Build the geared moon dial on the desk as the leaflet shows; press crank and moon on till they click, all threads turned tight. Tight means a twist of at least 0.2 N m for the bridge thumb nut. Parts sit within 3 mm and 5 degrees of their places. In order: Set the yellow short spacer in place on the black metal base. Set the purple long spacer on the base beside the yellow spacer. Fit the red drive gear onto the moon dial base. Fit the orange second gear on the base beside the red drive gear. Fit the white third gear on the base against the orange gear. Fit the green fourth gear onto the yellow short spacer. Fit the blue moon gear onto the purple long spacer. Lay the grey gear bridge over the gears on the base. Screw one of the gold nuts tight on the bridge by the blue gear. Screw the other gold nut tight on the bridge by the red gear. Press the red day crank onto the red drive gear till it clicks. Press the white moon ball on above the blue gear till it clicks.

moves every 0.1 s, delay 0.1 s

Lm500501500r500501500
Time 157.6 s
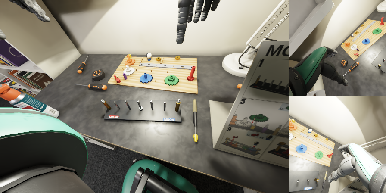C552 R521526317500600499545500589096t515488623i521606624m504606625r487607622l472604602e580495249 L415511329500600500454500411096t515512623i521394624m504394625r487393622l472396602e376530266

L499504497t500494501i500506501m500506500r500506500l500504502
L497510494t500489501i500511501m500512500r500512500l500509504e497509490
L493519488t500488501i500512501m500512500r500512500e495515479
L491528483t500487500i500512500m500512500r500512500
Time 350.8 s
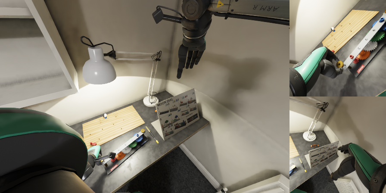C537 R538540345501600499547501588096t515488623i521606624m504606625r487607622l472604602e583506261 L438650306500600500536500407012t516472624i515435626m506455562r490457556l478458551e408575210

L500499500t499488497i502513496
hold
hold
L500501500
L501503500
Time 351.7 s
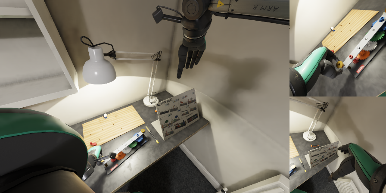C537 R538540345501600499547501588096t515488623i521606624m504606625r487607622l472604602e583506261 L438651306500600500536500407012t514472624i515436625m506455562r490457556l478458551e409576210

L501505501
L500505500e495500504
L500505499e493499505
L500505500
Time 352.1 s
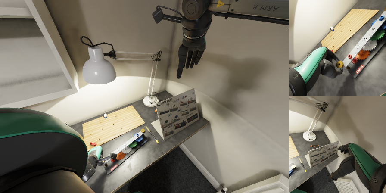C537 R538540345501600499547501588096t515488623i521606624m504606625r487607622l472604602e583506261 L439653306500600501536501407012t514473624i515436625m506455562r490457556l478458551e409577211

L500505500
L500505500
L500503500
hold
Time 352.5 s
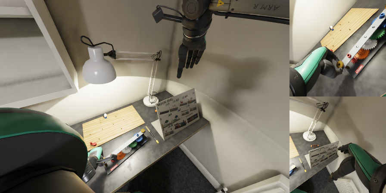C537 R538540345501600499547501588096t515488623i521606624m504606625r487607622l472604602e583506261 L439656306500600501536501407012t514472624i515436625m506455562r490457556l478458551e408577212

hold
Lt501494499i501506499
L501499500t500501500i500501500
L501499500499500499500i500499500
L499499501t500502500i500499500
L488499503500500500500t500502500i500499500
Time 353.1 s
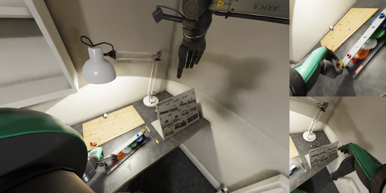C537 R538540345501600499547501588096t515488623i521606624m504606625r487607622l472604602e583506261 L439656307500600500536500407014t514474624i515434626m506455562r490457556l478458551e408577213

L480499502t500503500i500498500
L488499489t500505500i500494500m500501504r500502503l500502503
L506500476t500503500m500501506r500503504l500501503e515489477
L527500485t501502500m500500506r500502506l501502506e513504491
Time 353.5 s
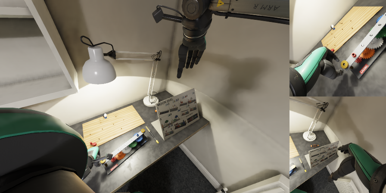C537 R538540345501600499547501588096t515488623i521606624m504606625r487607622l472604602e583506261 L434656306500600500536500407020t514478624i515431626m506455563r490458557l478458551e407574211

L537499506m500500506l501500504e504521513
L525499526m500500502l500500503e496527528
L502500531i503511499m500501504r500500502l500500502
L475500516i501504499r500500502
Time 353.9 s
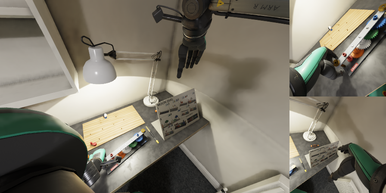C537 R538540345501600499547501588096t515488623i521606624m504606625r487607622l472604602e583506261 L444656306500600500536500407024t515479624i514424626m506456571r490460562l478460557e410580213

L464499494i500501500m500500503r500500502
L476499474r500500502l501500501
L499499470t495494499e516483470
L525500485l500501501e516504488
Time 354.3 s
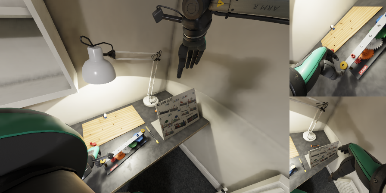C537 R538540345501600499547501588096t515488623i521606624m504606625r487607622l472604602e583506261 L434656306500600500536500407024t516481625i515427626m506456574r490460565l478460558e406574212

L537500507t500499500l500501501e506522512
L526500526e500528525
L503501530i502511499e498522522
L475499515i501504499e490498508
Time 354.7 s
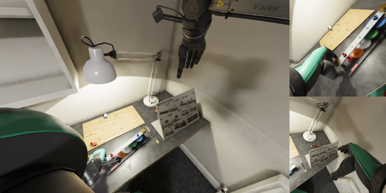C537 R538540345501600499547501588096t515488623i521606624m504606625r487607622l472604602e583506261 L444656306500600500536500407024t515479624i515424626m506456574r490460566l478461560e410580213

L463499493i500501500
R498498498 L475499474i500499500
L499499470t495494499
L526500485t499498500e510502492
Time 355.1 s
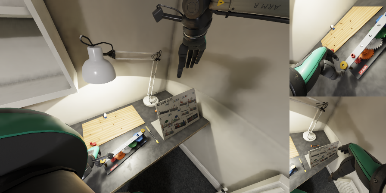C537 R538539345501600499547501588096t515488623i521606624m504606625r487607622l472604602e583506261 L434656306500600500536500407024t516481625i515428625m506456574r490460566l479461560e407574211

L538500507e504521515
L525500526e500528525
L502500530i502511500e498521522
L475500515e490498507
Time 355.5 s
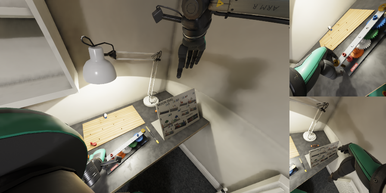C537 R538540345501600499547501588096t515488623i521606624m504606625r487607622l472604602e583506261 L444656304500600501536500407025t515479624i514421626m506456574r490460566l479461560e410580213

L464499494i500501500
L475499475
L498499470t495494499
L526500484t499498500e511502491
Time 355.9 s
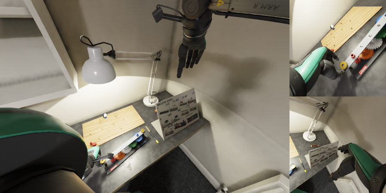C537 R538540345501600499547501588096t515488623i521606624m504606625r487607622l472604602e583506261 L434656306500600500536500407024t516481625i515427625m506456574r490460566l479461560e407575212

L538500507e504521514
L526499526e500528525
L502500530i502511500e498520521
L475500515
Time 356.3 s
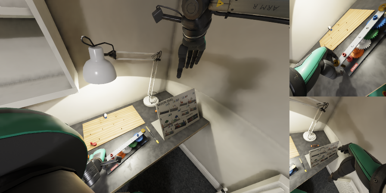C537 R538540345501600499547501588096t515488623i521606624m504606625r487607622l472604602e583506261 L444656306500600501536500407023t515479625i515424626m506456574r490460566l479461560e410580213

L463499494i500501500
L475499475
L498500470t494494499
L526500484t499498499e510502492
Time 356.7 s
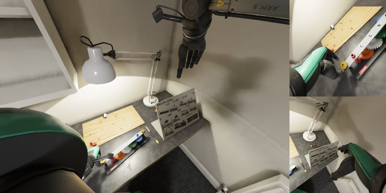C537 R538540345501600499547501588096t515488623i521606624m504606625r487607622l472604602e583506261 L434656306500600500536500407023t516481625i515428626m506456574r490460566l479461560e406575212

L538500506e503521514
L526499526t501501500e500528524
L503500531i502511499e499521522
L475500515
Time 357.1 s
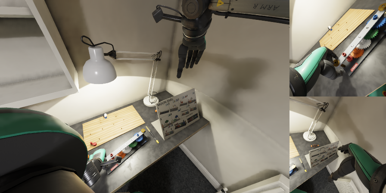C537 R538540345501600499547501588096t515488623i521606624m504606625r487607622l472604602e584506261 L444656304500600501536501407025t515479624i514421626m506456574r490460566l479461560e410580214

L463499493i500501500
L475499474t498499500
L498499470t495494499
L526500485e510502492
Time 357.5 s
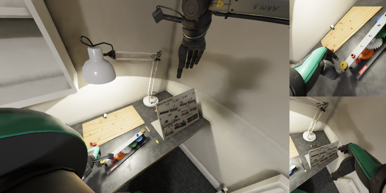C537 R538540345501600499547501588096t515488623i521606624m504606625r487607622l472604602e583506261 L434656306500600500536500407024t516481625i515427625m506456574r490460566l479461560e406575212

L538500507t500499500e504522514
L526500526e500529524
L502501530i502511499e498521522
L475500515i501503500
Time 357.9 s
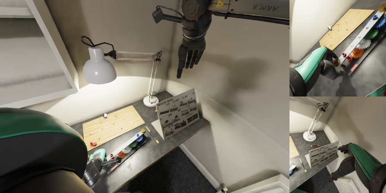C537 R538540345501600499547501588096t515488623i521606624m504606625r487607622l472604602e584506261 L444656305500600501536501407025t515479624i514421626m506456574r490460566l479461560e410580214

L463498494
L475499474
L498500469t494494499
L526500484t498498500e513503490
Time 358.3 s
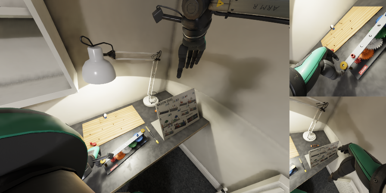C537 R538540345501600499547501588096t515488623i521606624m504606625r487607622l472604602e583506261 L434656306500600500536500407024t516481625i516427626m506456574r490460566l479461560e406575212

L537500507t500499500e510523509
L526499527t501500500e502529523
L503500530i502511499
L475500515i500504499
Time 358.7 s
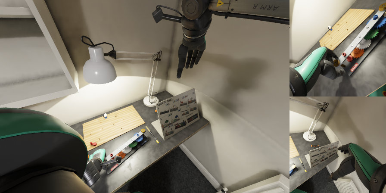C537 R538540345501600499547501588096t515488623i521606624m504606625r487607622l472604602e583506261 L444656306500600500536500407023t515479624i515425626m506456574r490460566l479461560e410580213

L463500493i500501500
L475500474i500499500
L498499470t494494499
L526500485t498498500e511502491
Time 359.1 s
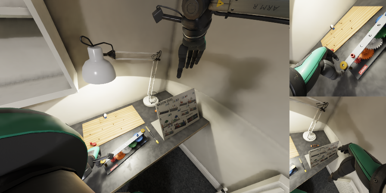C537 R538540345501600499547501588096t515488623i521606624m504606625r487607622l472604602e583506261 L434656306500600500536500407024t516481625i515428625m506456574r490460566l479461560e406575212

L538500507e509523510
L526500526
L502501530i502511500
L475499515i500504500
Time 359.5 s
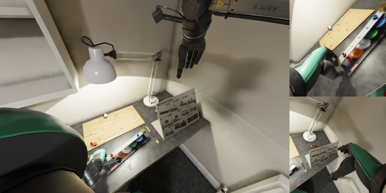C537 R538540345501600499547501588096t515488623i521606624m504606625r487607622l472604602e583506261 L444657306500600500536500407024t514479625i515424625m506456574r490460566l479461560e410580213

L463499493t501500500i500501500
L475499474
L498499470t495494499
L526500485e511502491
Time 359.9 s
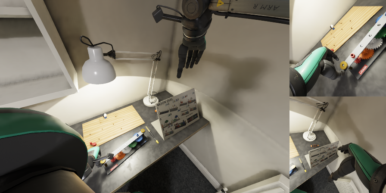C537 R538540345501600499547501588096t515488623i521606624m504606625r487607622l472604602e583506261 L434656306500600500536500407024t516481625i515428625m506456574r490460566l479461560e406575212

L538500507t499500500e509523511
L526500526t501500500
L504501529i503511499
L487500512i500503500
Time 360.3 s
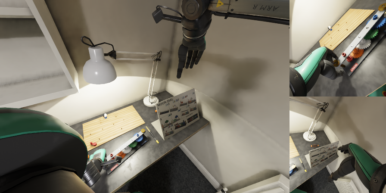C537 R538540345501600499547501588096t515488623i521606624m504606625r487607622l472604602e584506261 L444656305500600501536500407025t514479624i514421626m506456574r490460566l479461560e411580213

L483500491
L488501485
hold
L500499499
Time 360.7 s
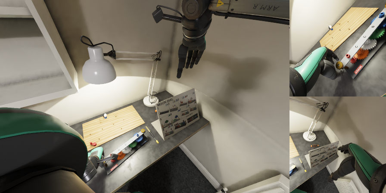C537 R538540345501600499547501588096t515488623i521606624m504606625r487607622l472604602e583506261 L439657307500600500536500407022t515479624i515427626m506456574r490460566l479461560e408578213

hold
hold
hold
L488499504
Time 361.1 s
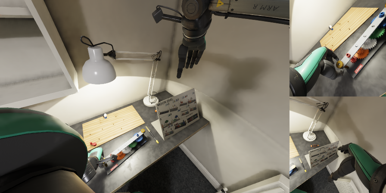C537 R538540345501600499547501588096t515488623i521606624m504606625r487607622l472604602e583506261 L439657306500600500536500407022t515479624i515427626m506456574r490460566l479461560e408577213

L479499504
L488499491e494486494
L506500477e507488483
L527500486e512505492
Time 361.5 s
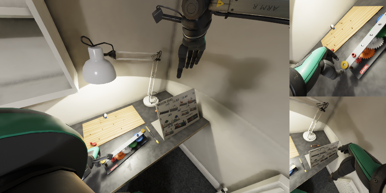C537 R538540345501600499547501588096t515488623i521606624m504606625r487607622l472604602e583506261 L434657306500600500536500407022t515479624i515427626m506456574r490460566l479461560e406574213

L538500506e511524509
L525499525
L501500530i502509499
L474500516
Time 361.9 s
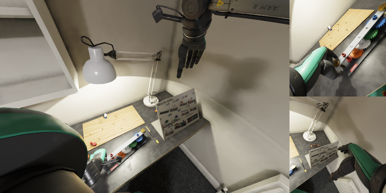C537 R538540345501600499547501588096t515488623i521606624m504606625r487607622l472604602e583506261 L444657306500600501536500407023t515479624i514425626m506456574r490460566l479461560e410580214

L463499494i500501500
L475499474t497499500i500499500
L498499470t492493499e505480478
L525500485t498497500e509503493
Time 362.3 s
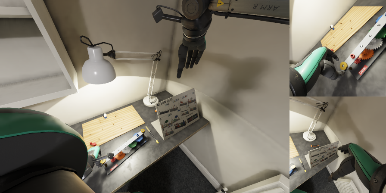C537 R538540345501600499547501588096t515488623i521606624m504606625r487607622l472604602e583506261 L434657306500600500536500407025t517481625i515427625m506456574r490460566l479461560e405575213

L537501507e511524509
L526500526t501500500i501502500e510531518
L502500530i502509500e503522519
L475500515i500503500
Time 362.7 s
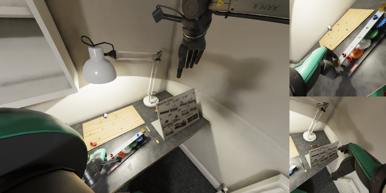C537 R538540345501600499547501588096t515488623i521606624m504606625r487607622l472604602e584506261 L444657305500600501536500407024t515479625i514422625m506456574r490460566l479461560e410580214

L463500493
L475499474e492470482
L497499469t492493499e502477480
L525500484t497497500e510501492
